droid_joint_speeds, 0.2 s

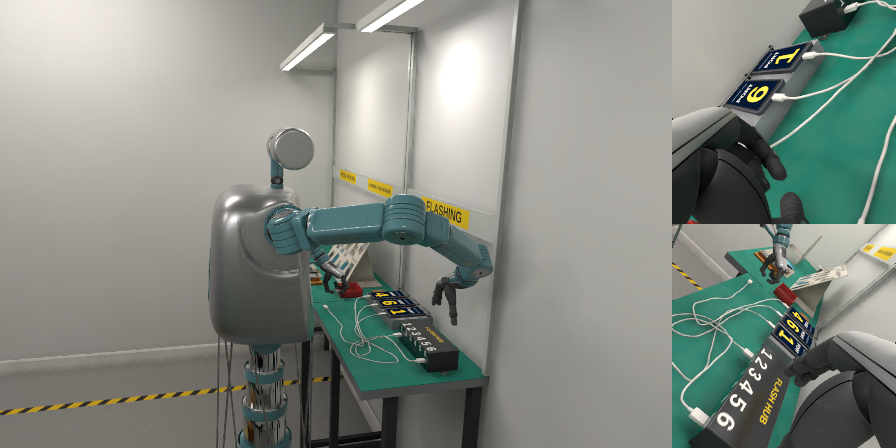R joints -65 136 42 81 165 -53 -95, 488 -231 211, 0 12 -99, 1 99 12, 96, tips 15 -12 123, 21 106 124, 4 106 125. L joints -20 31 26 115 -116 70 144, 324 379 57, 1 -9 -100, -89 46 -6, 6, tips 18 -32 107, 18 -63 107, 6 -43 74. Torso joints 405. Base. Camera -133 -1401 706, 24 95 -19, 97 -24 2

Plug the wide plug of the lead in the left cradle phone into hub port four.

[0.00, 0.00, 0.00, 0.00, 0.00, 0.00, 0.00, 0.00, 0.000, 0.000, 0.000, 0.000, 0.000, 0.000, 0.000, 0.000, 0.000, -0.27, -0.34, 0.16, 0.40, -0.60, -0.08, 0.65, 0.93, 0.000, 0.000, 0.000, 0.000, 0.000, 0.000, 0.000, 0.000, 0.000, 0.000, 0.000, 0.000, 0.00]
